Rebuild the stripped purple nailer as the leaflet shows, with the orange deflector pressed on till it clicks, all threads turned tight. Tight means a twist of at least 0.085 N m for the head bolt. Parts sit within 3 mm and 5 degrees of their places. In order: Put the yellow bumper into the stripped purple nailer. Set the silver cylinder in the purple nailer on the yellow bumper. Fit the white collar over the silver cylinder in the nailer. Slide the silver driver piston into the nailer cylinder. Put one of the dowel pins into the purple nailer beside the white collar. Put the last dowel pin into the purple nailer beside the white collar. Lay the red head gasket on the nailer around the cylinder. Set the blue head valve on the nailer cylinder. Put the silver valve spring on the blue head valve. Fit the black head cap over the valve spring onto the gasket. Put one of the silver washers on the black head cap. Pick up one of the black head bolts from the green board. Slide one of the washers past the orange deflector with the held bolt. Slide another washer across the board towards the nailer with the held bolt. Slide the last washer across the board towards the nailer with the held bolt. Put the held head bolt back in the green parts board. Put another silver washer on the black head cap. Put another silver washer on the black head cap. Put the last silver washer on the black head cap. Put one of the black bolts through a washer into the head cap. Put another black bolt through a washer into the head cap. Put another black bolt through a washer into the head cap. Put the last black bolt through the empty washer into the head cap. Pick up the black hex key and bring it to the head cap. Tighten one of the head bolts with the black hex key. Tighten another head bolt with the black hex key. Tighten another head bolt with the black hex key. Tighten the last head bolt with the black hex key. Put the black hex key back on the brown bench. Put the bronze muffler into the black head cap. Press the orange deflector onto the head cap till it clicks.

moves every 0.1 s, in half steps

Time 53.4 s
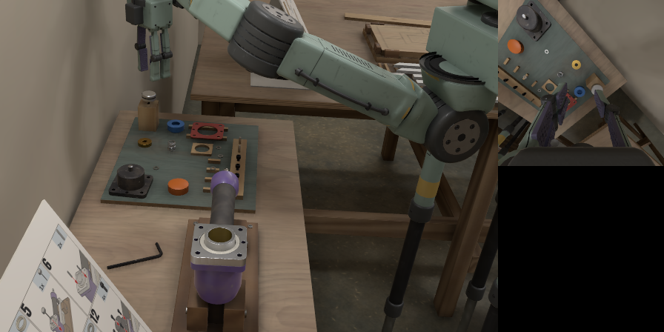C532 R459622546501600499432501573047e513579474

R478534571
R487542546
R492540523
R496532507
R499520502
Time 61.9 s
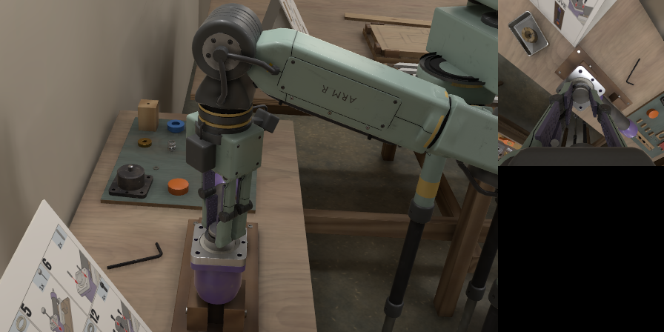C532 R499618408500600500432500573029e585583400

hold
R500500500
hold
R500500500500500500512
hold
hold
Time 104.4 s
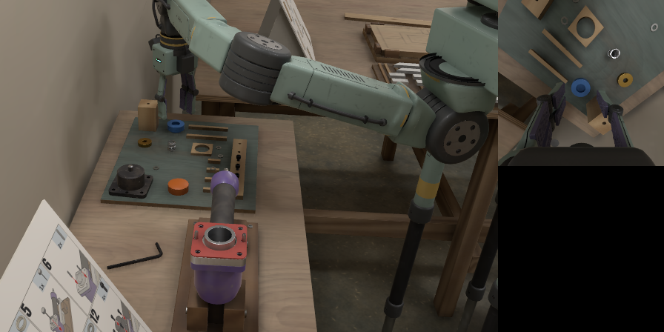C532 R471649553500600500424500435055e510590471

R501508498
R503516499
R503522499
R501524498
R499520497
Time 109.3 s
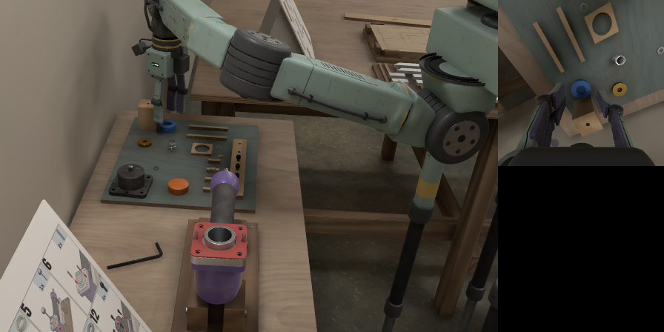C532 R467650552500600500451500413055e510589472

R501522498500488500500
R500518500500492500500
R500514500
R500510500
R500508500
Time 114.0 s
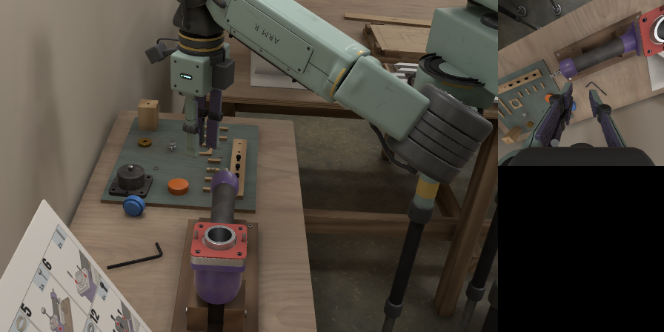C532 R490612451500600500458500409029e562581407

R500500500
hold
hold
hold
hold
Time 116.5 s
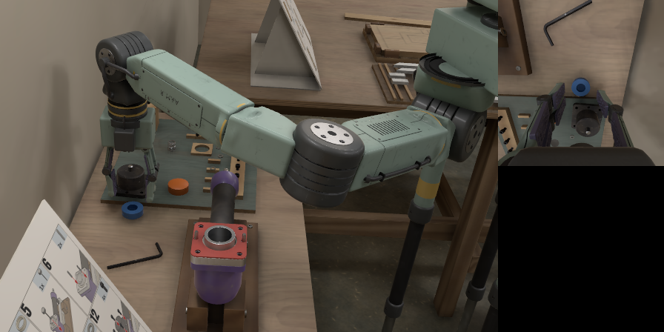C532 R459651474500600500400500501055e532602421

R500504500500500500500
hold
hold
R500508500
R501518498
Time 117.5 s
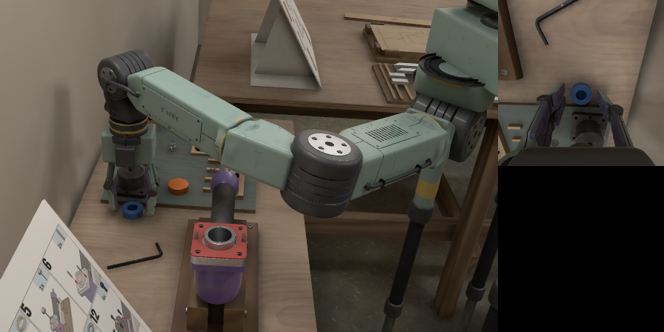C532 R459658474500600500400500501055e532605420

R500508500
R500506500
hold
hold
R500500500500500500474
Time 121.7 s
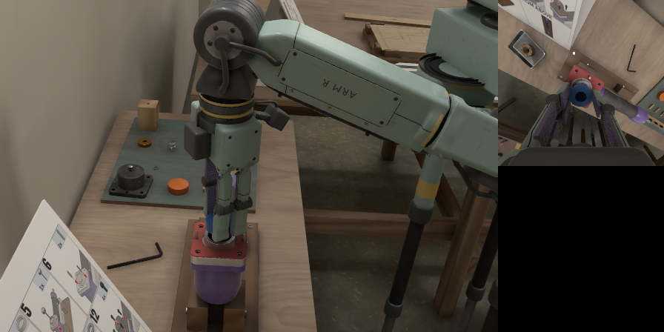C532 R499614408500600500451500587037e584584400

R502506501
R501510503
R499512502
R500512500
R500512500
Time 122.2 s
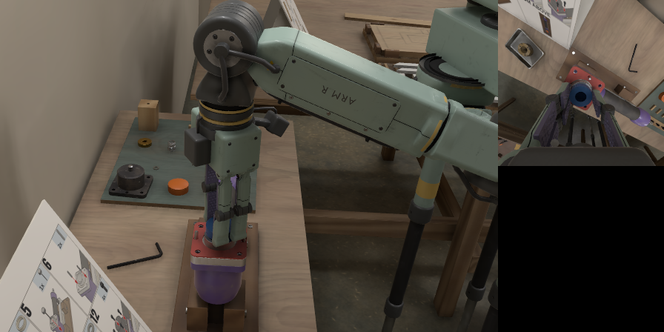C532 R499617408500600500451500587037e584585399

R500508500
R500504500
R500502500
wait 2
R500502500498500499512
hold
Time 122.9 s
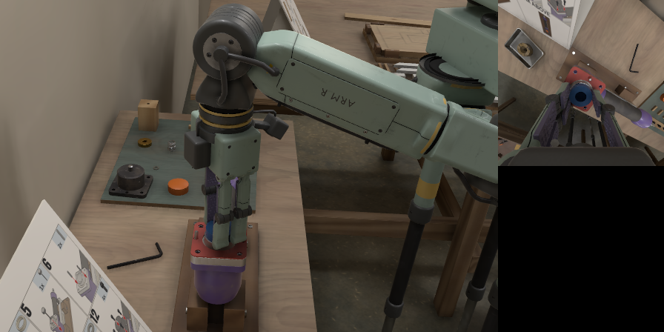C532 R499618408500600500451500587037e585585399

R500502500500500500500
hold
hold
hold
R500494500
R500484500
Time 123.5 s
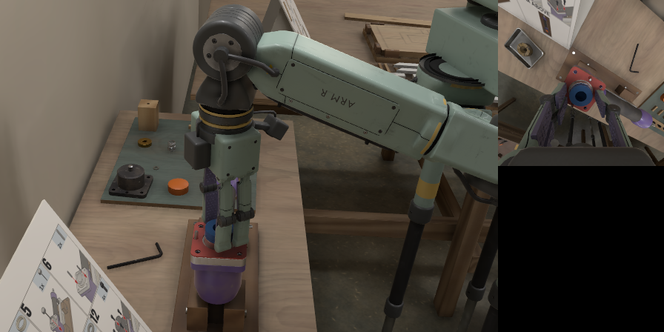C532 R499618408500600500451500587049e585585399

R500474504500500500483
R497470512
R492474531
R488482556
R482492579
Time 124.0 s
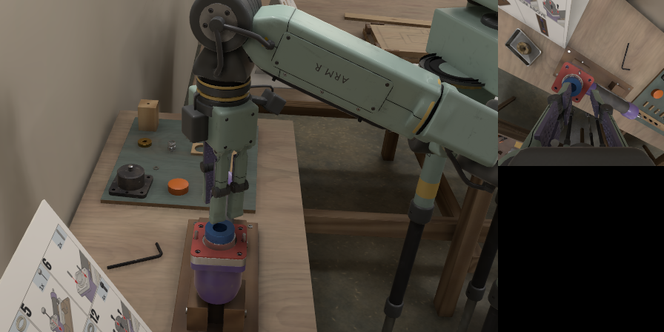C532 R498611414500600500451500587032e582581401

R477500599
R476506608
R475510612e454482520
R475512610e452482524
R475514612e445486526
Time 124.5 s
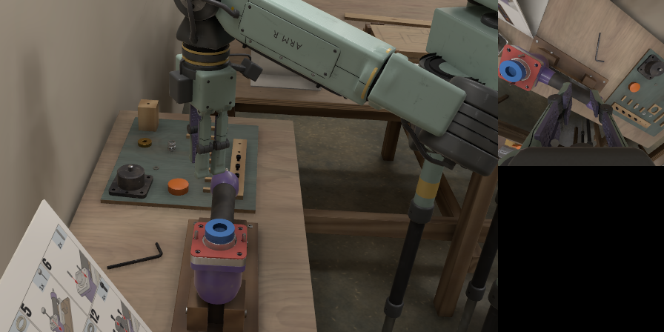C532 R491613443500600499451501587032e570577406

R475516612e440488530
R475514610e440486535
R475514612e435492539
R475514610e423516538
R476514608e421520542
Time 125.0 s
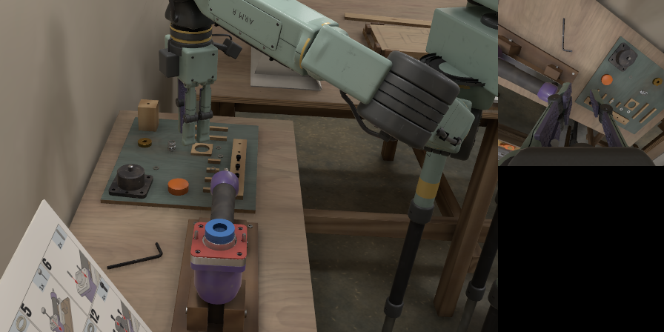C532 R484617472500600499451501587032e551575416

R473514611e426506552
R475514612502500501500
R475514612
R473516611e426524567
R474522607e428530570
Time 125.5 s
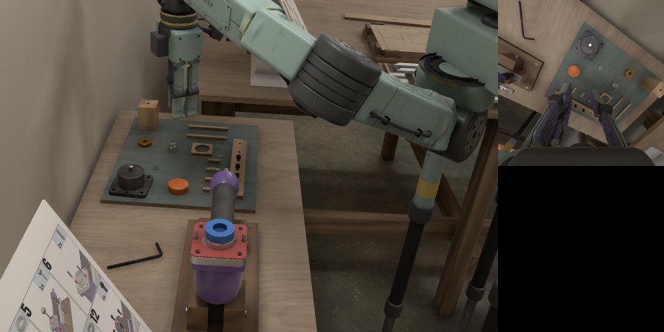C532 R477620502500600499451501587032e532577433

R476534608
R477544602
R480558590
R482576572
R487582549
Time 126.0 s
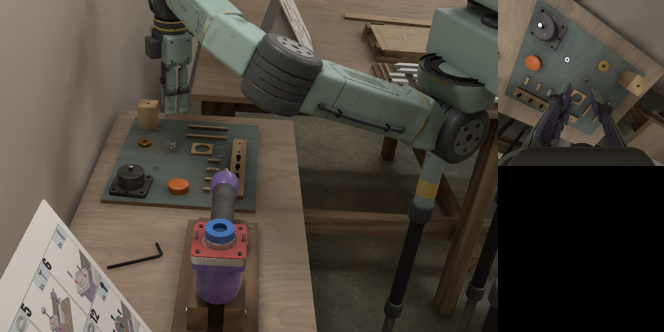C532 R472634528501600499451501587032e517584451

R492574523
R496558507
R499540502
R500524500
hold
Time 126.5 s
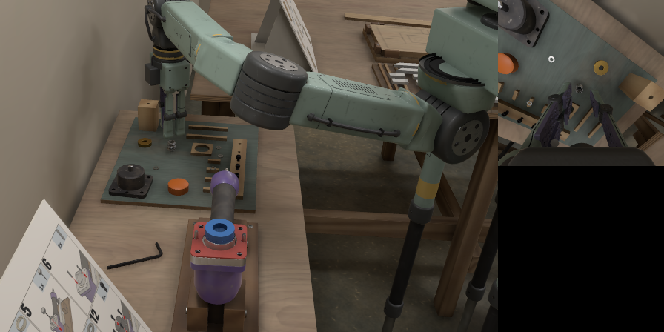C532 R470648531500600500451500587032e515590452

hold
hold
R503508499
R504518498
R504526498
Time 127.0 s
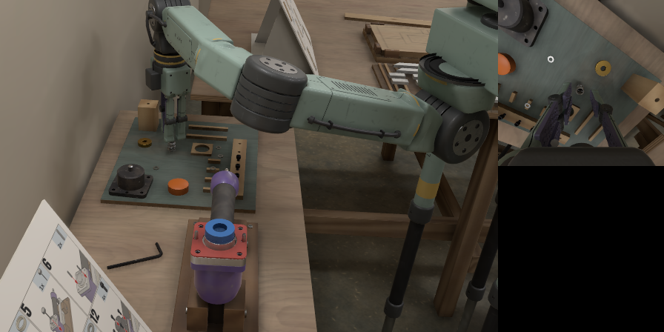C532 R471651531500600500451500587032e515591452

R504528498
R503522499
R500516500
R500512500
R500510500
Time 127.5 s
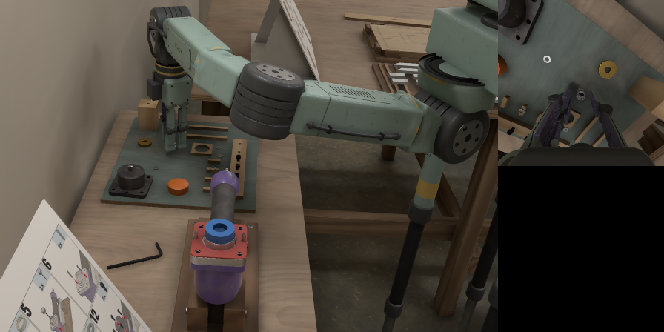C532 R471656531500600500451500587032e514594451

hold
hold
R500500500500500500476
hold
hold
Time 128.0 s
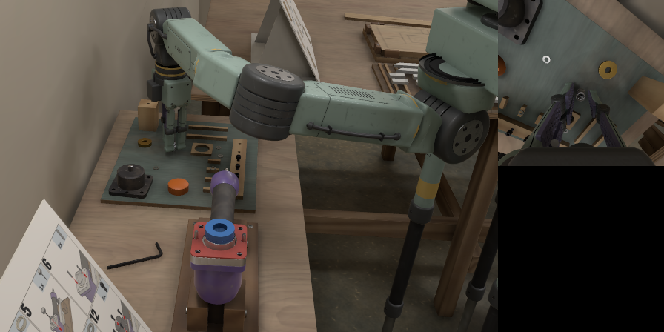C532 R471656531500600500451500587022e514594451

hold
hold
hold
hold
hold
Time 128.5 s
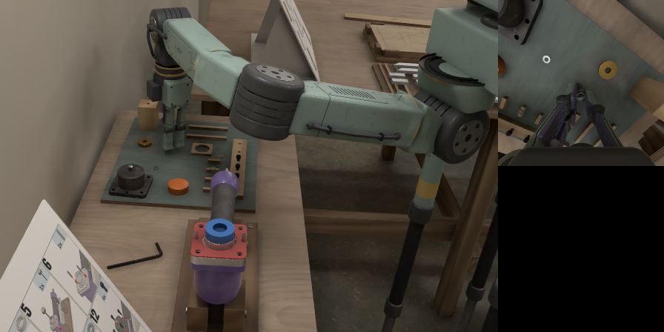C532 R471656531500600500451500587013e514594451

hold
hold
R500490500
R500478500
R500462500
R500450500
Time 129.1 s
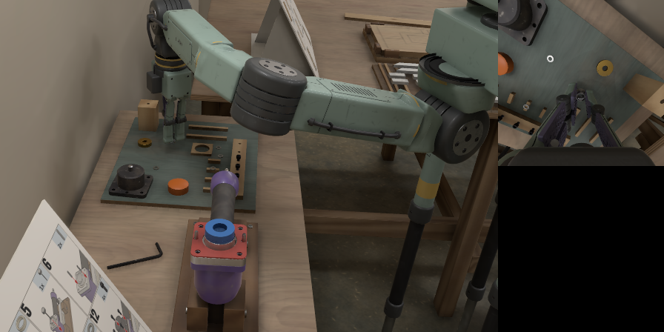C532 R471650531500600500451500587013e515592451

R500432496
R503420488
R508414465
R514422442
R517436423
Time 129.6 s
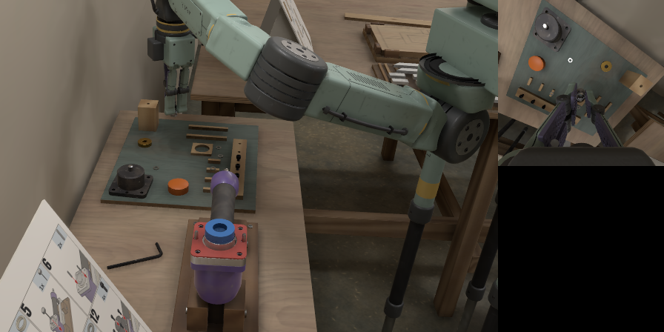C532 R473632524499600500451499587013e520583447

R519446408
R522460400
R523468394
R524474392
R524478392
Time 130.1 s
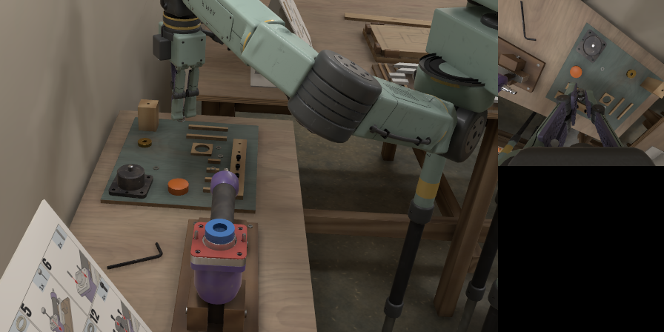C532 R480620494499600501451499587013e534580428

R524480392
R523480391
R523480391
R522478393e565502454
R523478391
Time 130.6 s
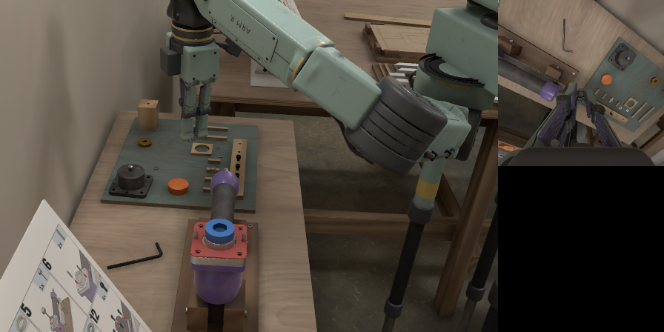C532 R486614466500600501451499587013e551582413

R524478392498500499500
R523480394e558502469
R523480391e569480478
R523480394e566480483
R523478391e559494483
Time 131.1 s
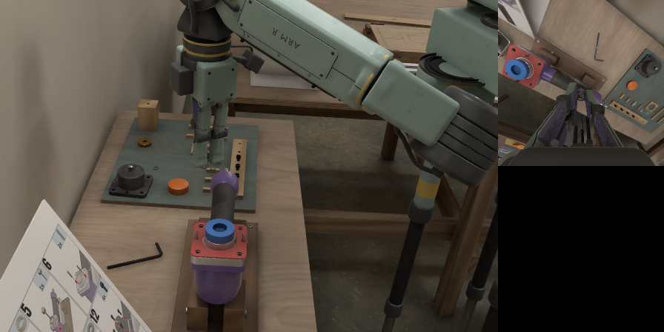C532 R492609439500600500451500587013e569580405

R522480395
R522486395e546492492
R521492401e547480497
R519496415e537488498
R514510438
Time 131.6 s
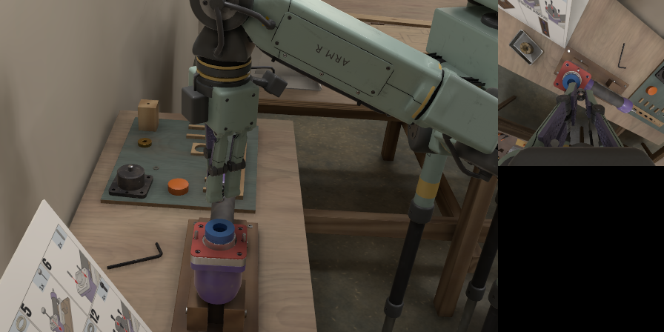C532 R498606411500600500451500587013e581579402

R508520462
R502524482
R500524496
R500516500
hold
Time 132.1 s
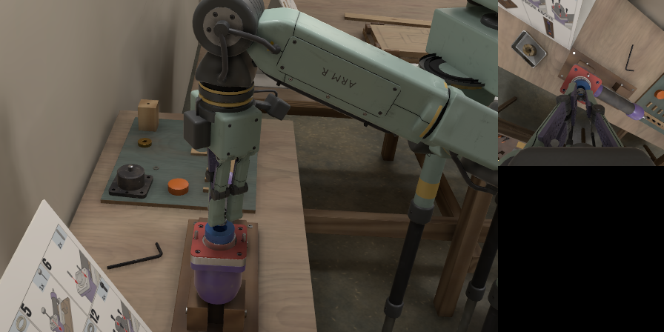C532 R499611408500600500451500587013e583582401

hold
R500506500
R498512499
R498514499
R500512500
R500512500
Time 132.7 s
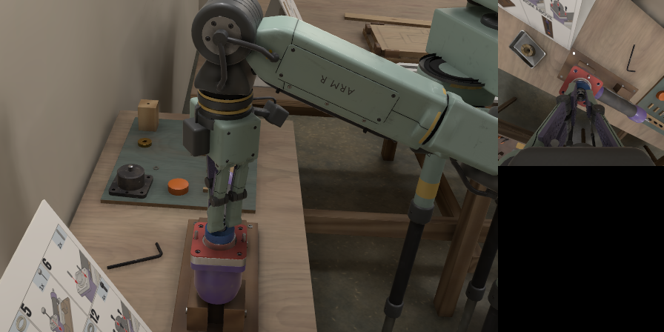C532 R499614408500600500451500587013e583583400

R500510500
hold
hold
hold
R500500500500500500513
hold
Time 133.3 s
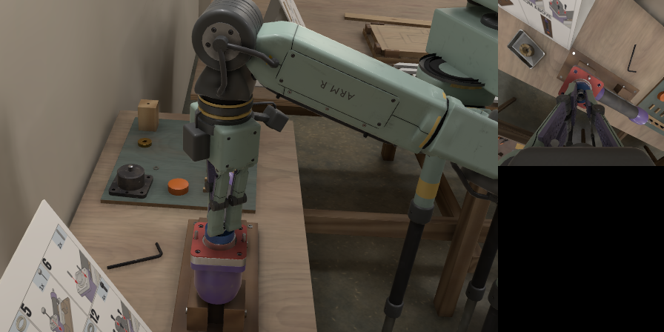C532 R499615408500600500451500587014e584584400

hold
hold
hold
hold
R500496500
R500486500
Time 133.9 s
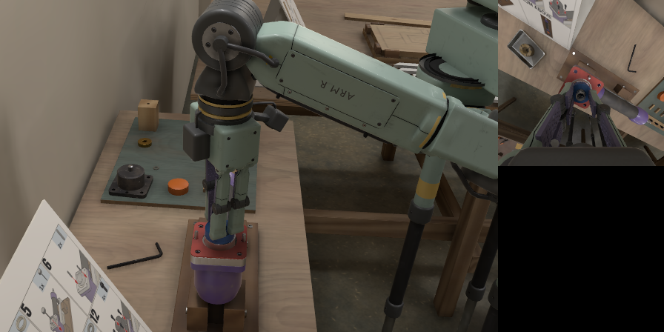C532 R499615408500600500451500587026e584584400

R500476504500500500540
R496472509500500500540
R488476523500500500540
R478486541500500500537
R469496563
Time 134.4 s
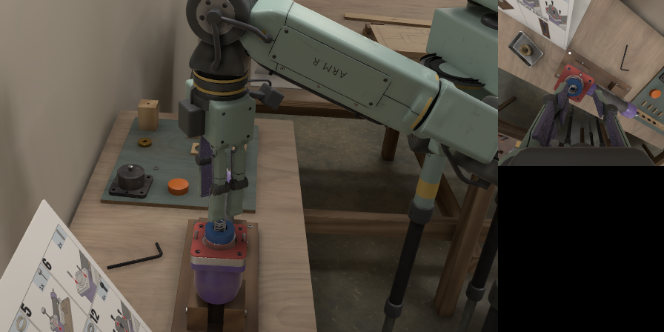C532 R496609413500600500451500587048e580581402

R461508579
R456516591
R451518595e443490523
R453520596e440490526
R454522594e439494528
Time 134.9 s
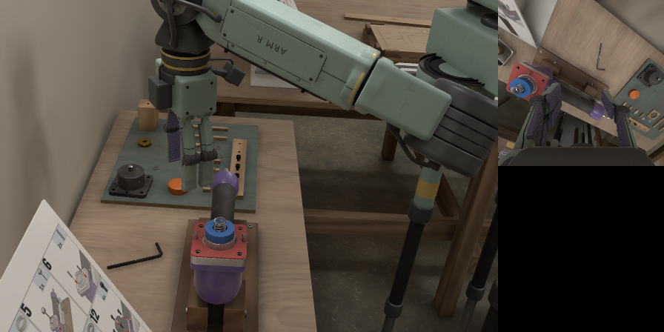C532 R484613436500600500451501587068e565578407

R453524596
R453522596
R452522597
R451522595
R453526596
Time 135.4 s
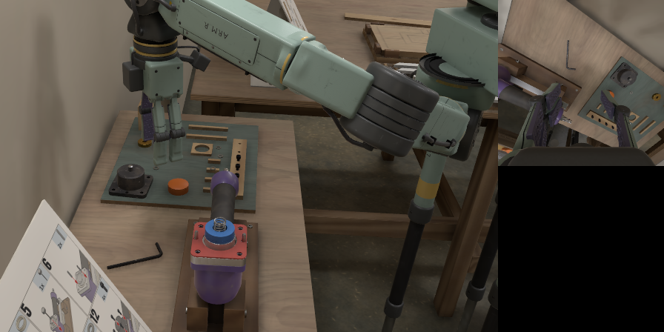C532 R472619462501600500451501587068e547578417

R454528594
R453532591
R453540591
R460550581
R464560570
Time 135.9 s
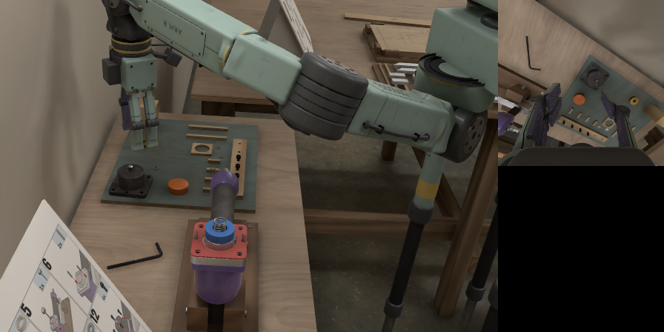C532 R459629486501600500451501587068e530582432

R474564552
R484562528
R494550510
R499534502
R500520500
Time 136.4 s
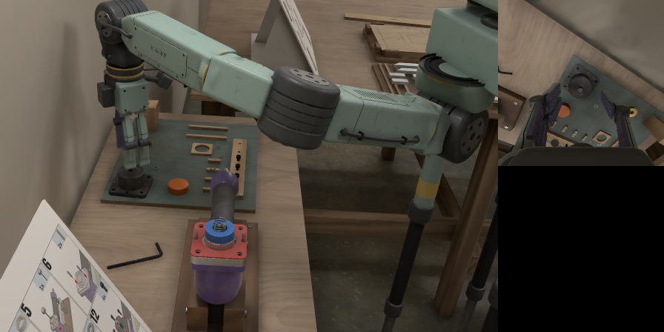C532 R455643494500600500451500587068e524589435

hold
R500502500
hold
hold
R501510498
R501520498
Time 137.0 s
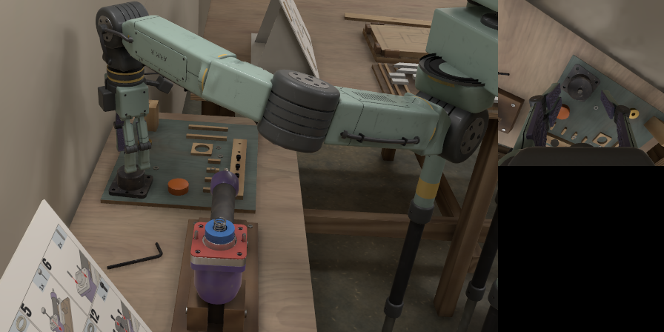C532 R455645494500600500451500587068e524590435

R501530498
R501534498
R501528498
R500520500
R500514500
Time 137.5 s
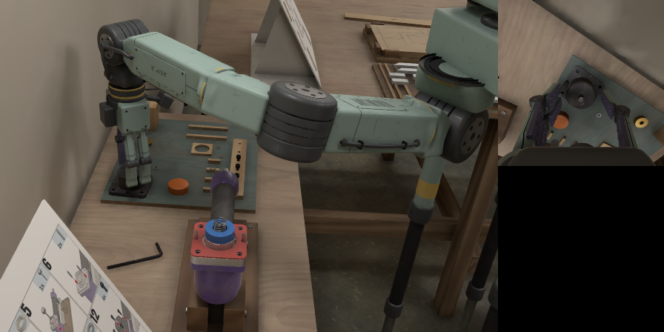C532 R456652493500600500451500587068e524593434

R500510500
hold
R500502500
R500500500500500500474
hold
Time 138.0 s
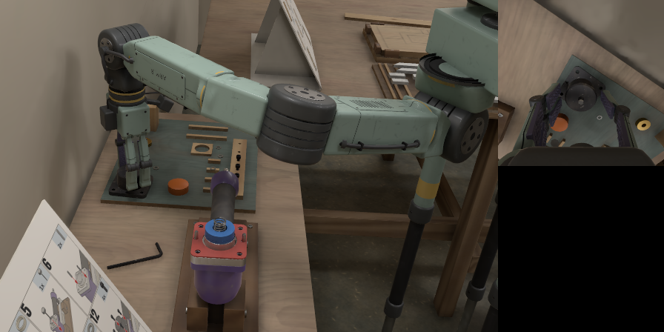C532 R456653493500600500451500587068e523594434

hold
hold
hold
hold
hold
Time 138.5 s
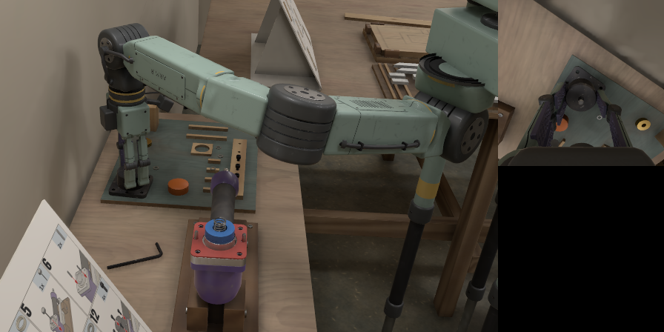C532 R456653493500600500451500587051e523594434

hold
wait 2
R500490500
R500480500e503484502
R500464500
R502448501
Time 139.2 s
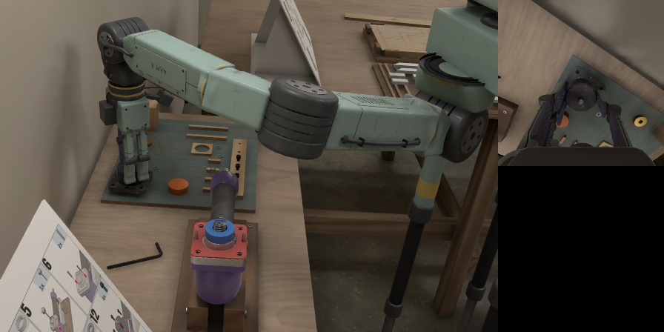C532 R456649493500600500451500587051e524591434

R502430497500498500500
R505418492500496500500
R513412473500486500500
R523414453500474500500
R532428435500464500500
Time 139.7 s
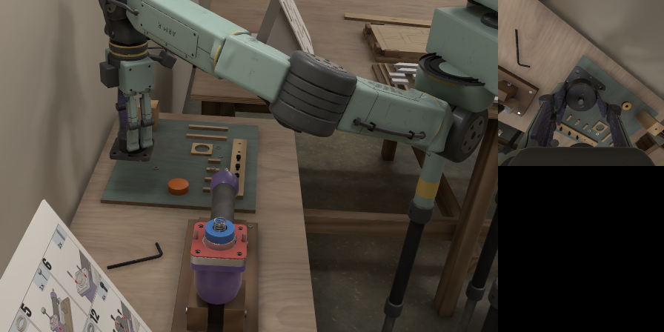C532 R458629488499600500442500582051e529581433

R538438422501458498500
R544450414501454498500e557480451
R545456408499450497500e560494448
R548464407498448499500e563492450
R545468408498448499500e569484456
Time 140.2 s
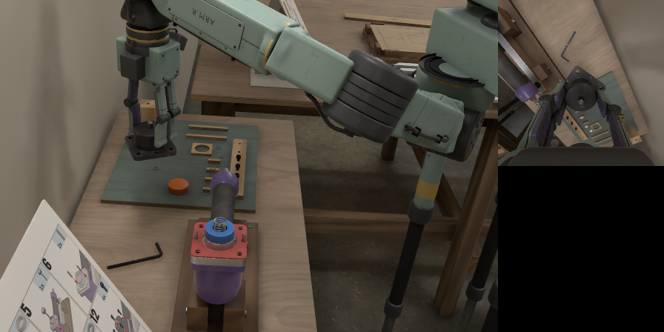C532 R470615465499600500413499549051e546576420

R545470408500448500500e572480463
R546470406501448498500
R548470403499448497500
R548470407499450497500
R546470406498448499500
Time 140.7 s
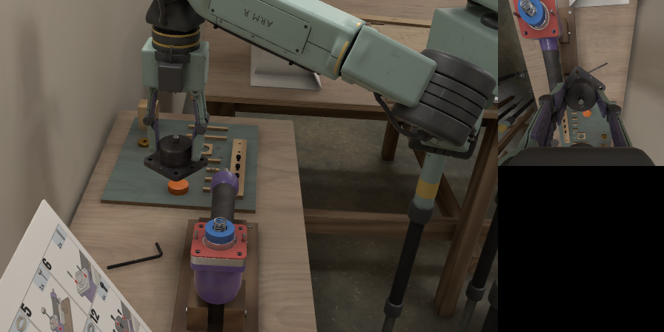C532 R483607440500600500400500503051e565571411

R545472408500448500500e556504476
R547474404500448500500e553510477
R545478408500450500500e550502485
R542482416498454499500e548492493
R537490428498460499500
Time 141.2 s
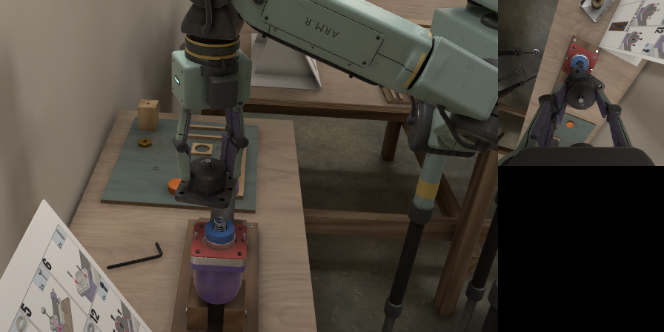C532 R494601418500600500408500461051e580571407

R525506450498472499500
R514518466500482500500
R505522484500492500500
R503522495
R502514501
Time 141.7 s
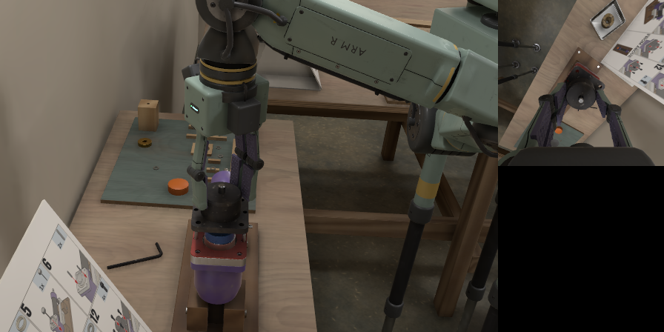C532 R499605408500600500417500444051e585572405

hold
hold
R498506499
R498512499500502500500
R498516499
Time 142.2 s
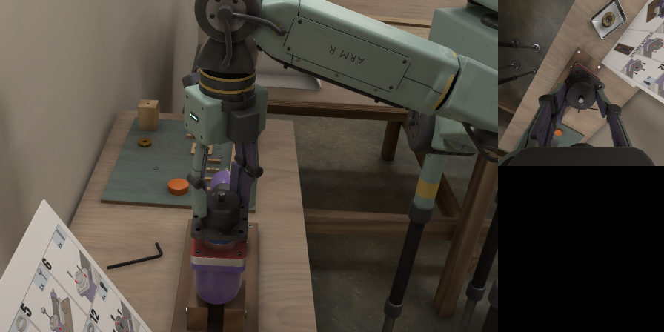C532 R499607407500600500416500445051e585573404

R500516500500502500500
R500514500
R500514500
R500514500
R500514500
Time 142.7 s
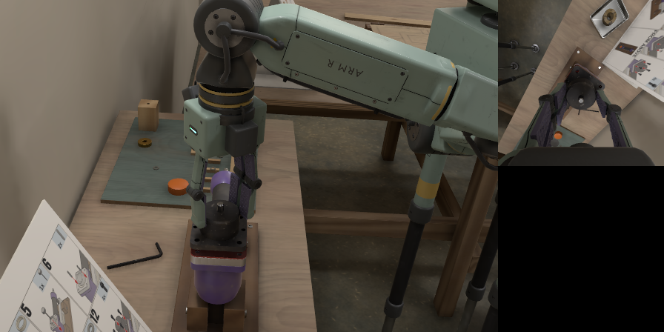C532 R499611407500600500416500446051e586575403

R500514500
R500516500
R500514500
R500512500
hold
hold
